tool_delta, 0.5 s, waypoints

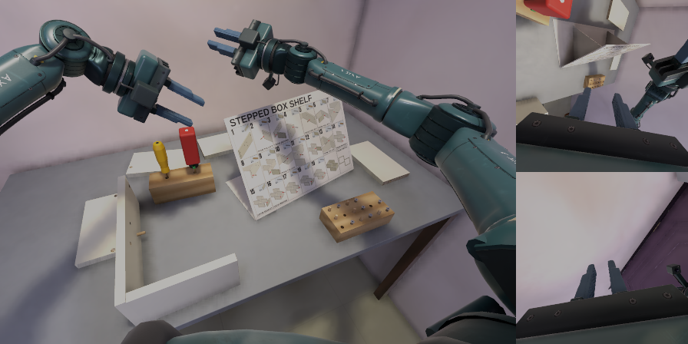R -96 145 622, -88 -13 45, -43 60 -68, 23. L -134 236 448, 73 62 27, 57 -78 25, 40. Base. Head -22 42. Camera 579, 0 67 74, 100 0 0

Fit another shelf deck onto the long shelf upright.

R501499500 L500500500500500501500 B525417491
